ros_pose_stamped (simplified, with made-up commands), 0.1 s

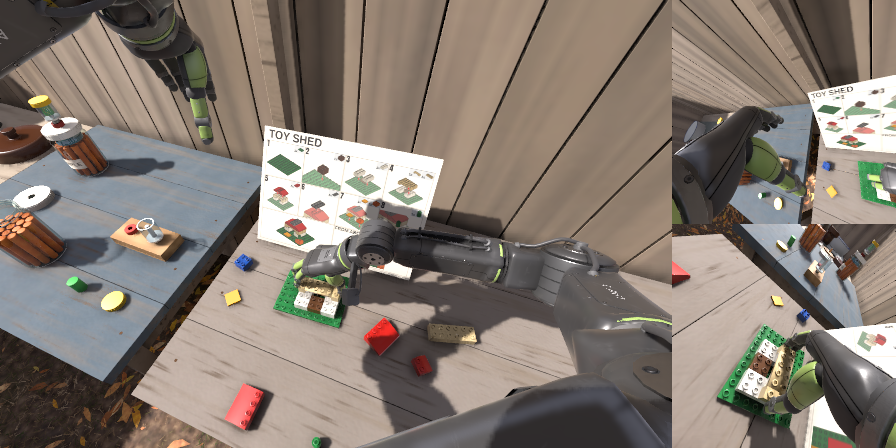R 415 -72 44, 0 1 -100, 53 84 1, 90, tips 14 -4 124, 23 101 125, 5 101 125, -10 43 56, -22 41 51. L 528 56 431, 0 0 -100, -100 0 0, 96, tips 15 12 123, 21 -106 124, 4 -106 125, -13 -107 122, -28 -104 102. Base. Camera 96 -21 653, 62 -17 -77, -26 -96 0
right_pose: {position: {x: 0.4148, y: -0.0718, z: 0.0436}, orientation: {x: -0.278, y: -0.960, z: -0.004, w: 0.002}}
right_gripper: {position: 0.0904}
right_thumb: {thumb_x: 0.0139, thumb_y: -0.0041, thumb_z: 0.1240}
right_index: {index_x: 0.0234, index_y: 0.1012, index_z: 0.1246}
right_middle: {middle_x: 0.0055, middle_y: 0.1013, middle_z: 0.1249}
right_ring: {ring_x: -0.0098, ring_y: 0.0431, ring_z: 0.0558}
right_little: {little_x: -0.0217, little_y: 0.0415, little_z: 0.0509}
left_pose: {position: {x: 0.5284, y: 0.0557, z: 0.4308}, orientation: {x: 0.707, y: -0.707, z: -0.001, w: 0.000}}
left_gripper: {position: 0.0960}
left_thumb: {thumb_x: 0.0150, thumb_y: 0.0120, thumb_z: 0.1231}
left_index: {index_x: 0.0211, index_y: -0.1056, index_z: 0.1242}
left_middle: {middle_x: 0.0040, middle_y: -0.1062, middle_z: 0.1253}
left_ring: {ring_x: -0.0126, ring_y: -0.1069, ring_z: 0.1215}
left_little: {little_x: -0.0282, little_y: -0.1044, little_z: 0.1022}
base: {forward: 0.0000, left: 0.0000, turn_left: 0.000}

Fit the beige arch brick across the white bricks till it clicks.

right_pose: {position: {x: 0.4155, y: -0.0710, z: 0.0449}, orientation: {x: -0.278, y: -0.960, z: -0.005, w: 0.003}}
right_gripper: {position: 0.0939}
right_thumb: {thumb_x: 0.0139, thumb_y: -0.0072, thumb_z: 0.1240}
right_index: {index_x: 0.0235, index_y: 0.1039, index_z: 0.1247}
right_middle: {middle_x: 0.0055, middle_y: 0.1043, middle_z: 0.1250}
right_ring: {ring_x: -0.0099, ring_y: 0.0424, ring_z: 0.0560}
right_little: {little_x: -0.0212, little_y: 0.0411, little_z: 0.0518}
left_pose: {position: {x: 0.5290, y: 0.0557, z: 0.4308}, orientation: {x: 0.707, y: -0.707, z: 0.000, w: 0.001}}
base: {forward: 0.0000, left: 0.0001, turn_left: 0.000}
